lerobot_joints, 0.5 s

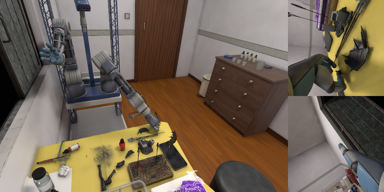R joints -3 -8 -9 127 -19 -51 93, 675 -102 1178, 69 71 13, 63 -68 38, 24, tips 47 87 62, 22 118 84, 4 129 86, -15 122 81. L joints -16 50 -40 94 -6 9 10, 794 330 728, -12 45 -88, -96 -27 -1, 17, tips 14 -19 90, 14 -60 92, 5 -37 62, -8 -34 55. Torso joints 326. Camera 1423 1 1393, -79 31 -52, 33 94 4
{"right_j1.pos": -3.1, "right_j2.pos": -8.0, "right_j3.pos": -8.6, "right_j4.pos": 127.4, "right_j5.pos": -19.4, "right_j6.pos": -50.8, "right_j7.pos": 92.7, "right_grip.pos": 29, "right_thumb_x.pos": 46.7, "right_thumb_y.pos": 87.2, "right_thumb_z.pos": 62.4, "right_index_x.pos": 21.9, "right_index_y.pos": 118.4, "right_index_z.pos": 84.2, "right_middle_x.pos": 3.9, "right_middle_y.pos": 128.8, "right_middle_z.pos": 85.6, "right_ring_x.pos": -14.9, "right_ring_y.pos": 122.1, "right_ring_z.pos": 81.5, "left_j1.pos": -16.3, "left_j2.pos": 49.8, "left_j3.pos": -40.0, "left_j4.pos": 93.7, "left_j5.pos": -6.2, "left_j6.pos": 8.7, "left_j7.pos": 9.7, "left_grip.pos": 21, "left_thumb_x.pos": 14.2, "left_thumb_y.pos": -18.6, "left_thumb_z.pos": 90.0, "left_index_x.pos": 13.9, "left_index_y.pos": -59.6, "left_index_z.pos": 91.7, "left_middle_x.pos": 5.2, "left_middle_y.pos": -36.6, "left_middle_z.pos": 62.1, "left_ring_x.pos": -8.4, "left_ring_y.pos": -33.6, "left_ring_z.pos": 55.5, "t1.pos": 326.2}

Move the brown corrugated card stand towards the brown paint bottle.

{"right_j1.pos": -3.1, "right_j2.pos": -8.0, "right_j3.pos": -8.6, "right_j4.pos": 127.4, "right_j5.pos": -19.4, "right_j6.pos": -50.8, "right_j7.pos": 92.7, "right_grip.pos": 30, "right_thumb_x.pos": 46.3, "right_thumb_y.pos": 86.9, "right_thumb_z.pos": 62.5, "right_index_x.pos": 22.1, "right_index_y.pos": 120.4, "right_index_z.pos": 81.3, "right_middle_x.pos": 4.1, "right_middle_y.pos": 128.4, "right_middle_z.pos": 85.8, "right_ring_x.pos": -15.1, "right_ring_y.pos": 121.3, "right_ring_z.pos": 81.9, "left_j1.pos": -19.0, "left_j2.pos": 41.8, "left_j3.pos": -39.0, "left_j4.pos": 88.7, "left_j5.pos": -3.5, "left_j6.pos": 28.1, "left_j7.pos": 11.3, "left_grip.pos": 21, "left_thumb_x.pos": 14.2, "left_thumb_y.pos": -18.5, "left_thumb_z.pos": 90.0, "left_index_x.pos": 13.8, "left_index_y.pos": -60.3, "left_index_z.pos": 91.9, "left_middle_x.pos": 5.2, "left_middle_y.pos": -36.8, "left_middle_z.pos": 61.8, "left_ring_x.pos": -8.3, "left_ring_y.pos": -33.6, "left_ring_z.pos": 55.6, "t1.pos": 326.2}
